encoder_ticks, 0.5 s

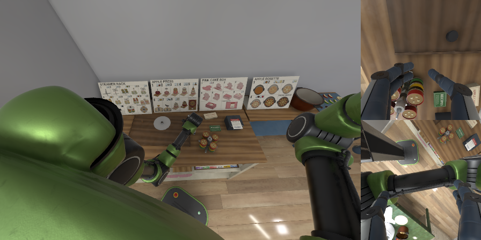R joints -4 76 129 -3 115 2, 274 -203 1500, 0 0 -100, 100 0 0, 126, tips 0 -75 146, 12 74 147, -12 74 147. L joints -4 4 101 -19 -70 -151, 551 223 911, 0 -1 -100, 91 42 0, 28, tips 0 23 145, 12 -22 146, -12 -22 146. Torso joints 709. Base. Head 33 54. Camera 96 40 1706, 49 32 -81, 54 -84 0
2004,2914,3518,2016,3354,2069,126,0,-75,146,12,74,147,-12,74,147,2005,2096,3201,1833,1249,336,28,0,23,145,12,-22,146,-12,-22,146,709,0,0,2048,2423,2662

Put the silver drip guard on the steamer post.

2003,2914,3518,2016,3354,2069,126,0,-75,146,12,74,147,-12,74,147,2214,2100,3147,1851,1316,302,29,0,24,145,12,-23,146,-12,-22,146,709,0,0,2048,2423,2662
